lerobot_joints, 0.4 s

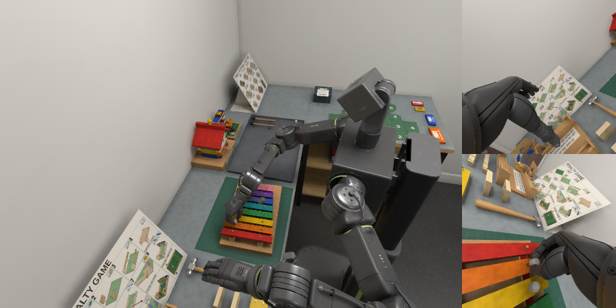R joints 70 -2 -90 84 50 -57 35, 445 210 879, 0 0 -100, 53 85 0, 9, tips 12 29 105, 20 50 105, 5 50 105, -8 36 47, -18 35 43. L joints 105 128 -68 112 109 -69 -14, 280 552 1179, 35 0 -94, -94 0 -35, 81, tips 13 10 103, 18 -89 104, 3 -90 105, -11 -90 102, -24 -88 86. Torso joints 719. Base. Camera 94 803 1845, 38 -65 -66, -89 -45 -7
{"right_j1.pos": 69.8, "right_j2.pos": -2.1, "right_j3.pos": -90.0, "right_j4.pos": 83.9, "right_j5.pos": 49.5, "right_j6.pos": -56.7, "right_j7.pos": 35.0, "right_grip.pos": 11, "right_thumb_x.pos": 12.0, "right_thumb_y.pos": 28.6, "right_thumb_z.pos": 104.6, "right_index_x.pos": 20.2, "right_index_y.pos": 49.8, "right_index_z.pos": 105.1, "right_middle_x.pos": 4.9, "right_middle_y.pos": 49.8, "right_middle_z.pos": 105.2, "right_ring_x.pos": -8.5, "right_ring_y.pos": 35.8, "right_ring_z.pos": 46.8, "right_little_x.pos": -18.0, "right_little_y.pos": 34.8, "right_little_z.pos": 42.6, "left_j1.pos": 105.1, "left_j2.pos": 128.0, "left_j3.pos": -68.3, "left_j4.pos": 112.4, "left_j5.pos": 108.9, "left_j6.pos": -68.9, "left_j7.pos": -14.4, "left_grip.pos": 100, "left_thumb_x.pos": 12.7, "left_thumb_y.pos": 10.4, "left_thumb_z.pos": 103.3, "left_index_x.pos": 17.7, "left_index_y.pos": -89.1, "left_index_z.pos": 104.2, "left_middle_x.pos": 3.3, "left_middle_y.pos": -89.6, "left_middle_z.pos": 105.2, "left_ring_x.pos": -10.5, "left_ring_y.pos": -90.1, "left_ring_z.pos": 102.1, "left_little_x.pos": -23.7, "left_little_y.pos": -87.9, "left_little_z.pos": 85.7, "t1.pos": 719.2, "forward.pos": 0.0, "left.pos": 0.0, "turn_left.pos": 0.0}

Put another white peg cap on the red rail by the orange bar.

{"right_j1.pos": 68.8, "right_j2.pos": -2.5, "right_j3.pos": -90.7, "right_j4.pos": 83.2, "right_j5.pos": 48.2, "right_j6.pos": -55.9, "right_j7.pos": 35.2, "right_grip.pos": 0, "right_thumb_x.pos": 13.3, "right_thumb_y.pos": 39.3, "right_thumb_z.pos": 100.8, "right_index_x.pos": 19.6, "right_index_y.pos": 45.7, "right_index_z.pos": 104.0, "right_middle_x.pos": 4.8, "right_middle_y.pos": 44.1, "right_middle_z.pos": 102.7, "right_ring_x.pos": -8.6, "right_ring_y.pos": 36.0, "right_ring_z.pos": 46.5, "right_little_x.pos": -17.7, "right_little_y.pos": 34.8, "right_little_z.pos": 42.6, "left_j1.pos": 105.1, "left_j2.pos": 128.0, "left_j3.pos": -68.3, "left_j4.pos": 112.4, "left_j5.pos": 108.9, "left_j6.pos": -68.9, "left_j7.pos": -14.4, "left_grip.pos": 100, "left_thumb_x.pos": 12.7, "left_thumb_y.pos": 10.4, "left_thumb_z.pos": 103.3, "left_index_x.pos": 17.7, "left_index_y.pos": -89.1, "left_index_z.pos": 104.2, "left_middle_x.pos": 3.3, "left_middle_y.pos": -89.6, "left_middle_z.pos": 105.2, "left_ring_x.pos": -10.5, "left_ring_y.pos": -90.1, "left_ring_z.pos": 102.1, "left_little_x.pos": -23.7, "left_little_y.pos": -87.9, "left_little_z.pos": 85.7, "t1.pos": 719.2, "forward.pos": 0.0, "left.pos": -0.1, "turn_left.pos": 0.0}
